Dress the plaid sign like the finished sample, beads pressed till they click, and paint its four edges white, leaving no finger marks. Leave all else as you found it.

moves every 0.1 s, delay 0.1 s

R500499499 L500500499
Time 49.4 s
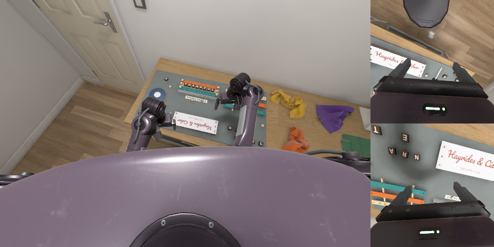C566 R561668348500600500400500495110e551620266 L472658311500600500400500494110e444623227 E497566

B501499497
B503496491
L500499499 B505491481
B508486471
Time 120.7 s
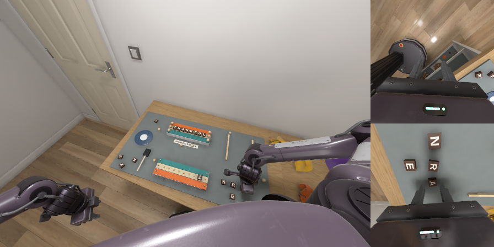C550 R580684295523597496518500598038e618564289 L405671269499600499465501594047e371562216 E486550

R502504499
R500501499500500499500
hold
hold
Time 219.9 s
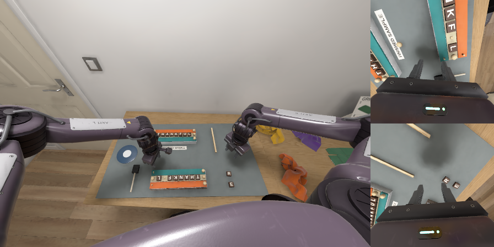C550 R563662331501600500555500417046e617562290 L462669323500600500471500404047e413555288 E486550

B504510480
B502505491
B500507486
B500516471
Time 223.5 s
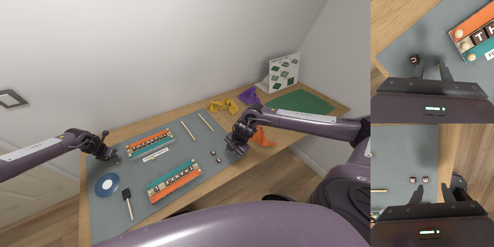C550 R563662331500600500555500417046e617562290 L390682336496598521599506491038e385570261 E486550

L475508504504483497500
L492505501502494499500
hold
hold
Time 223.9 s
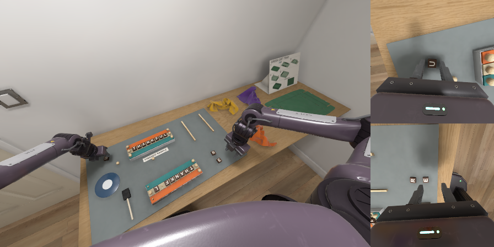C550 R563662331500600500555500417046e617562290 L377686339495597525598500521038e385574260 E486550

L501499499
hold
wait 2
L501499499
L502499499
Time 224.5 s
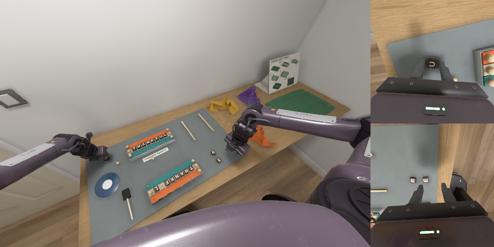C550 R563662331500600500555500417046e617562290 L377686339495597526598500520038e385574260 E486550

hold
hold
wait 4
L500506497
L500513496499499500500
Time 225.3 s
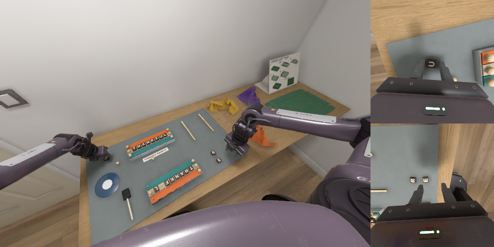C550 R563662331500600500555500417046e617562290 L378686339495597526598500520038e385574260 E486550

L500514497
L501510499
L501505499
hold
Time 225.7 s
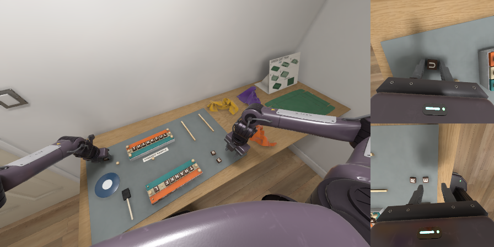C550 R563662331500600500555500417046e617562290 L377692338494597525598500521038e388578262 E486550

hold
L500499498501500500462
hold
L500499499500500500500
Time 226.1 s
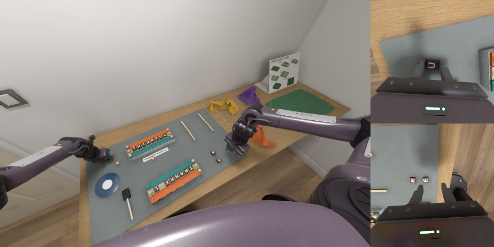C550 R563662331500600500555500417046e617562290 L378692338494597525598500521038e388578261 E486550

hold
hold
hold
hold
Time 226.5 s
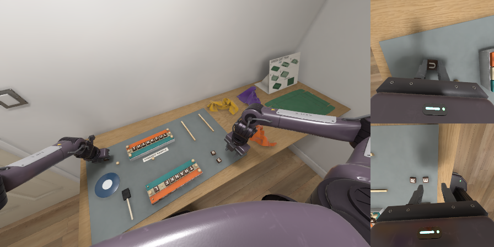C550 R563662331500600500555500417046e617562290 L377692338494597525598500521025e388578261 E486550

hold
L500491498
L502483498500499500500
L511478494499494499500e492486495
L523478488498487498500e492487495
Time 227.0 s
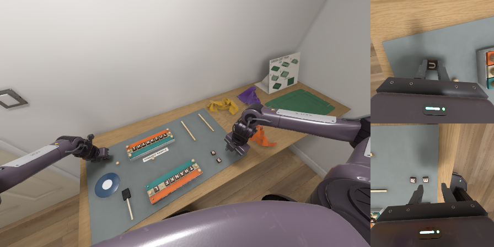C550 R563662331500600500555500417046e617562290 L378689338494597525598500522025e386576260 E486550

R500499499 L539484480497477497500
L553492475496469497500
L558495472496467497500
L559495472496466497500
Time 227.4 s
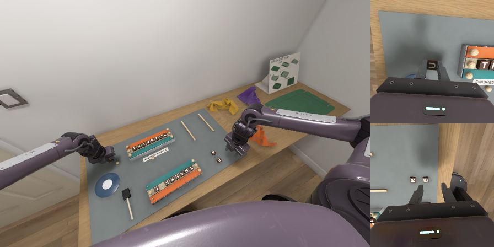C550 R563662331500600500555500417046e617562290 L394682331491598519585498552025e383573257 E486550

L558495472496465498500
L558495472497465500500
L558495472497465501500e522515522
L558495472498465501500e527511527
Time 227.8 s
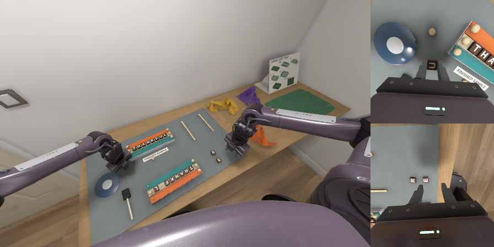C550 R563662331500600500555500417046e617562290 L420680319486599508548499588025e387579260 E486550

L559495473498465502500e532502535
L558495472499466503500e537494540
L557494472499466504500e543489541
L556494472499465505500e549489538
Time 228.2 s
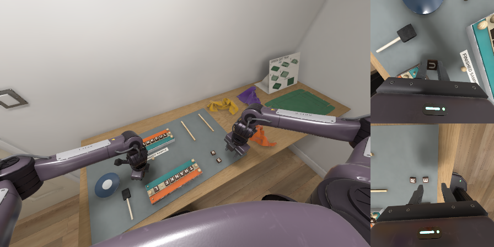C550 R563662331500600500555500417046e617562290 L446678307482598498498502600025e400580274 E486550

L550497475500469505500e550490532
L541500479500474504500e544491523
L524503487500484502500e529494513
L508506495500494501500e514497506
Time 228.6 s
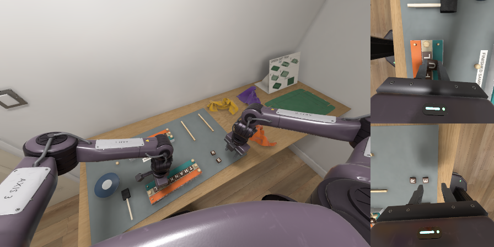C550 R563662331500600500555500417046e616562290 L467676296478597488454501589025e420576288 E486550

L500505498
hold
hold
hold
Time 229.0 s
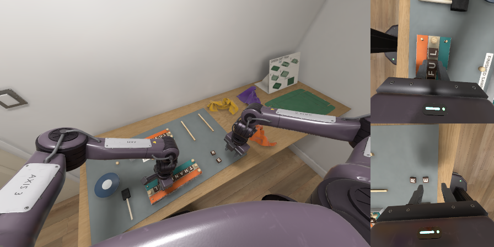C550 R563662331500600500555500417046e616562290 L470678295477597487450500586025e424575290 E486550

hold
hold
hold
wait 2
L498500498
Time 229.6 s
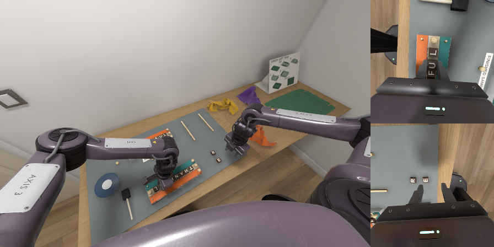C550 R563662331500600500555500417046e616562290 L470678295477597487450500586025e424575290 E486550

hold
hold
hold
L499501499
L498503500e504497502
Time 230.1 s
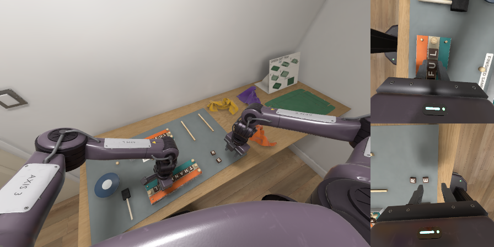C550 R563662331500600500555500417046e616562290 L469678295477597487450500587025e423575289 E486550

L498504500e505495503
L500504500e506496503
L500505499e505498502
L500505498
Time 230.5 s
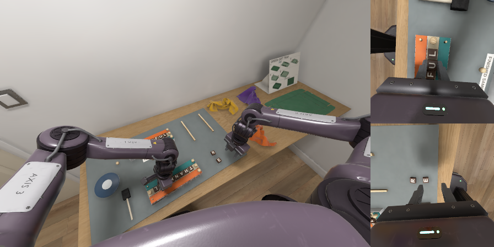C550 R563662331500600500555500417046e616562290 L469680295477596487450500586025e425574290 E486550

L499505498
L499505499
L499505499
hold
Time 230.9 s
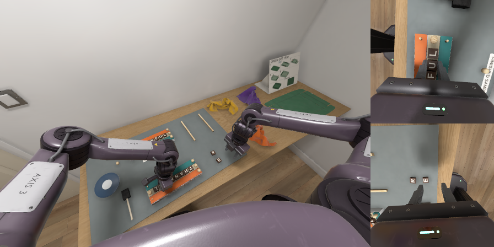C550 R563662331500600500555500417046e616562290 L469683295477596487450500586025e426574290 E486550

hold
L499499499
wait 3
L499500499500500500510
L499500499500500500506
hold
hold
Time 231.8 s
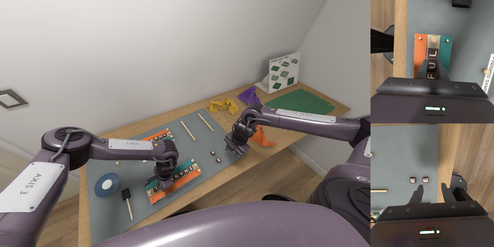C550 R563662331500600500555500417046e616562290 L469683295478597487450500586025e426575290 E486550

hold
hold
hold
hold
L500489498
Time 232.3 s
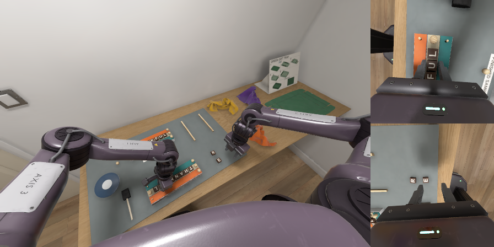C550 R563662331500600500555500417046e616562290 L469683295477596486450500586031e426575290 E486550

L499479501500501499500e497482504
L494478511500506497500e494473505
L488483523500513495500e489475502
L481497539500521492500e487483499
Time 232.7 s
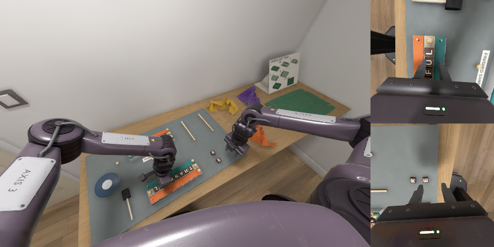C550 R563662331500600500555500417046e616562291 L468676299480597488456502590031e424568292 E486550

L475511552500528489500e487490497
L473517557501531488500e489502496
L474517557503531489500e491508495
L476516550503529491500e501508499
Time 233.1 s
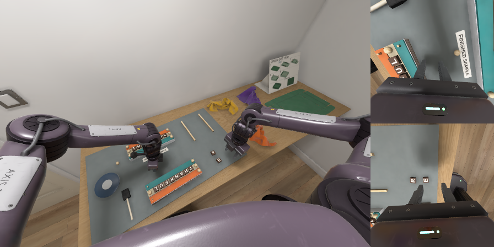C550 R563662331500600500555500417046e616562290 L457680322492599494497505600031e418564290 E486550

L480514541503524493500
L489511524503515495500
L496508508502506498500
Le502508499
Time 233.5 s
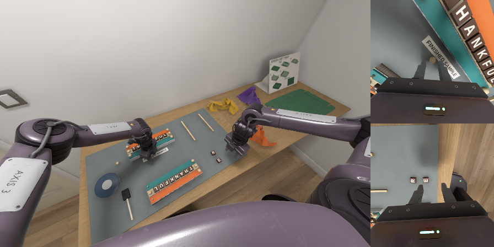C551 R563662331500600500555500417046e616562290 L450686337500600499526501596031e419567290 E486550

hold
hold
hold
L500507498
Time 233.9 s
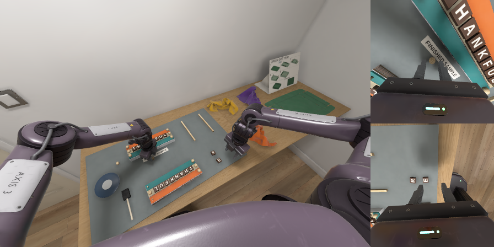C550 R563662331500600500555500417046e616562290 L451687337500600500527500596031e419568289 E486550

L500514497
L499514497
L499510498
L499505499
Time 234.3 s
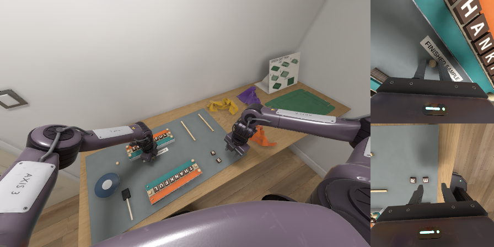C550 R563662331500600500555500417046e616562290 L451692337500600500527500596031e421572289 E486550

hold
L499499499
L499499498500500500469
hold
L500499499
hold
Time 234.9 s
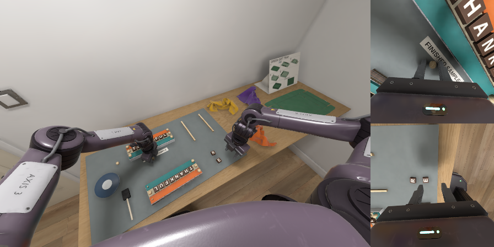C550 R563662331500600500555500417046e616562290 L451693337500600500527500596031e421573289 E486550

hold
hold
hold
hold
L499492499
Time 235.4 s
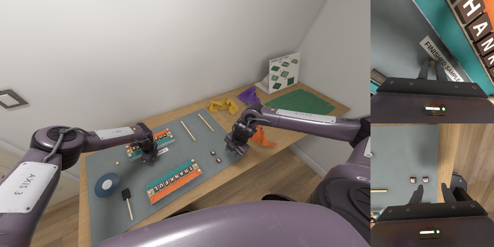C550 R563662331500600500555500417046e616562290 L451693337500600500527500596018e421573289 E486550

L499483497500501500500
L499476488500506500500
L500475475500512500500
L500478458500520500500e470481489
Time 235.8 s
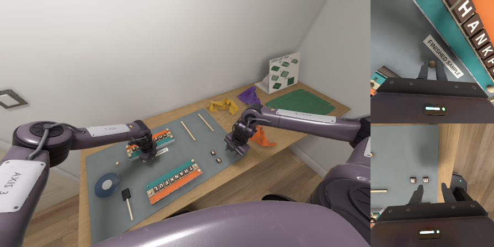C551 R563662331500600500555500417046e616562290 L451685333500600500533500594018e417568289 E486550

L501482443500528500500e464491482
L502484438500531500500e466494480
L502485439499531500500e472496481
L502489446499528500500
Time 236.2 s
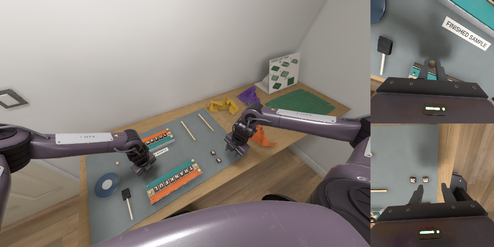C550 R563662331500600500555500417046e617562290 L451677310499600501568500573018e402562282 E486550

L502494456499523500500
L500501474499514500500
L500505490
L500504497
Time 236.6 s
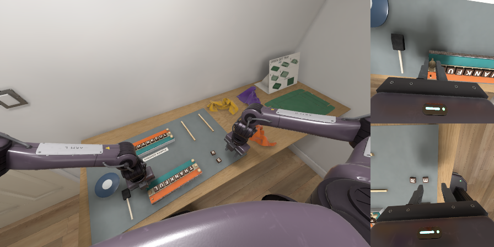C550 R563662331500600500555500417046e616562291 L452676295499600500586501551018e396560278 E486550

hold
L499500499
hold
hold
hold
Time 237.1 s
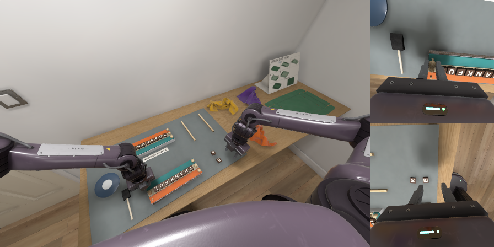C550 R563662331500600500555500417046e616562290 L452677295499600500586501551018e396561277 E486550

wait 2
L500506499
L501512499e501513499
L500512499e500516497
L499509499e499511497
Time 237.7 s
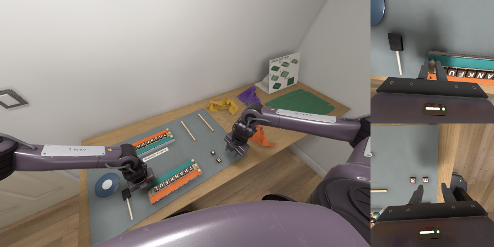C550 R563662331500600500555500417046e616562290 L452679295500600499586501551018e397564277 E486550

L499508499e501508499
L500508499
hold
hold
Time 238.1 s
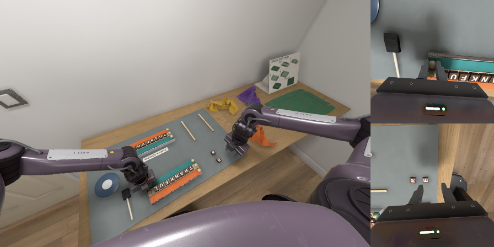C550 R563662331500600500555500417046e616562290 L452683295499600500586501551018e397568277 E486550

hold
L499500499500500500510
L499500499500500500506
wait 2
L500498498
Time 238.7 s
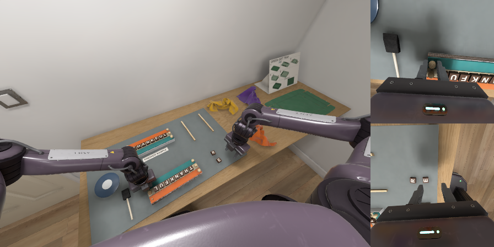C550 R563662331500600500555500417046e616562290 L452683295499600500586501551028e397568277 E486550

L500488498
L499480499
L499486499
L499498498
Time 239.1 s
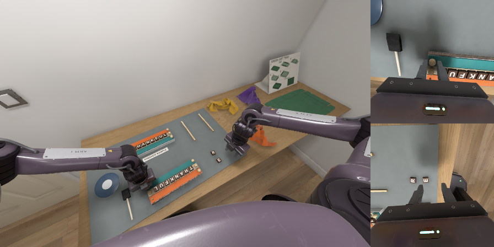C550 R563662331500600500555500417046e616562290 L452679295499600500586501551024e396565276 E486550

hold
hold
hold
L500499499501500499483
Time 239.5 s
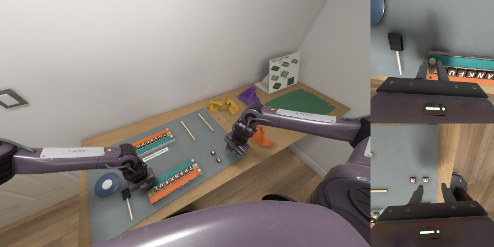C550 R563662331500600500555500417046e616562290 L452679295499600500586501551024e396565276 E486550

hold
L499500499
hold
hold
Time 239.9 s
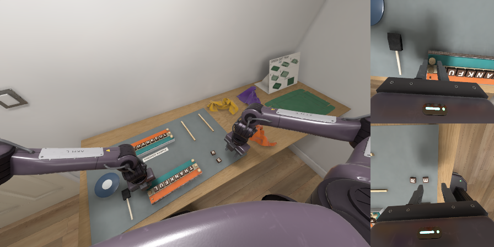C550 R563662331500600500555500417046e616562290 L452679295500600500586500551023e395565276 E486550

hold
hold
hold
L499502498
L499507499
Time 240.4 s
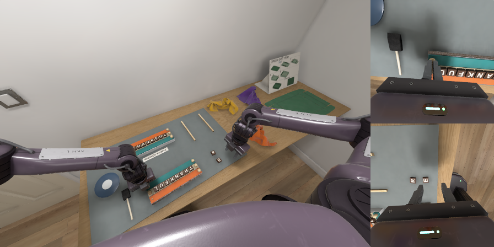C550 R563662331500600500555500417046e616562290 L452679295500600500586500551003e395565276 E486550

L500510499
L500510499500500500500
L500511499
hold
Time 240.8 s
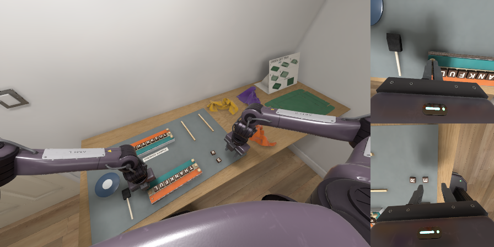C550 R563662332500600500555500417046e616562291 L452680296500600501586500551003e395566277 E486550

hold
L500501499
L499489499500501500500
L494475502500505500500
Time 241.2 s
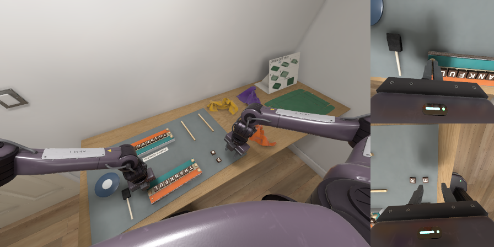C550 R563662331500600500555500417046e616562291 L452679295500600500586500551003e396566276 E486550

L487469507500511499527
L471484516500523499500
L457503525500534500500e489492489
L450513531500540500500e491500490
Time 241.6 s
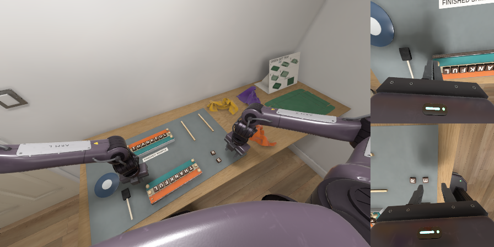C550 R563662331500600500555500417046e616562291 L443671301500600500596500526003e391558273 E486550

L449515532500542500500e493507491
L449514531501543500500e495509493
L450513530501542500500e500510499
L450514530500542500500e506508505
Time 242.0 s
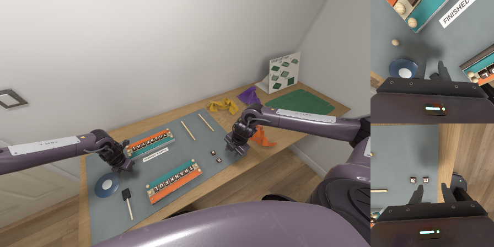C550 R563662331500600500555500417046e617562290 L421678315500600500593500464030e388560268 E486550

L452514530500542500500e512508512
L457513527501537500500e513511513
L465512522501530500500e514513513
L479510512501518500500e511511509
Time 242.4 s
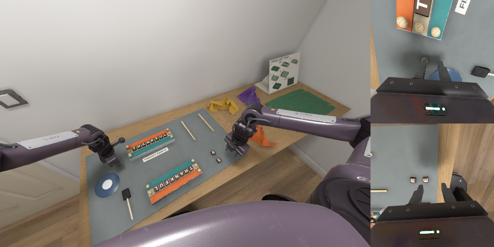C550 R563662331500600500555500417046e617562290 L401684327500600499559499419030e391564271 E486550

L493505504501507500500e506510505
L499502498e503506502
Le502505502
hold
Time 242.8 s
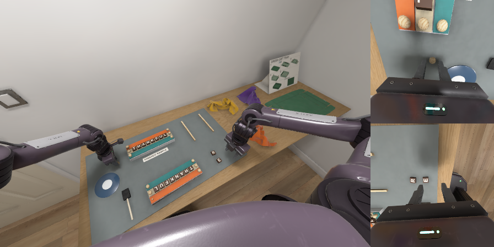C550 R563662331500600500555500417046e617562290 L398687330500600500549500413030e393567273 E486550

hold
L500508498
L500514498
L501514498
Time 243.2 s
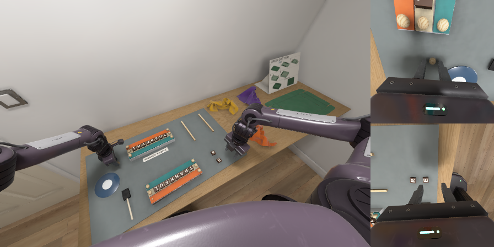C550 R563662331500600500555500417046e617562290 L398689329500600500550500413030e394568273 E486550

L501510498
L500505498
hold
hold
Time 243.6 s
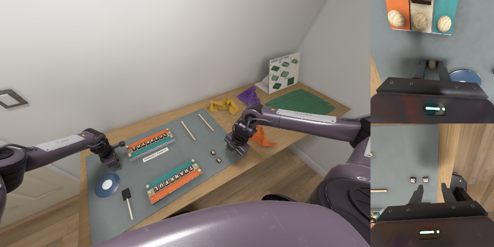C550 R563662331500600500555500417046e617562290 L398693329500600500550500413030e396572274 E486550

L500500498500501500470
hold
L500499499
hold
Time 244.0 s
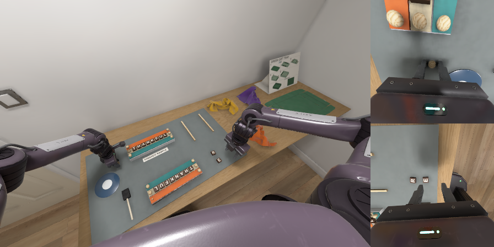C550 R563662331500600500555500417046e617562290 L398693329500600500549500413030e396572274 E486550

hold
hold
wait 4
L501499499
hold
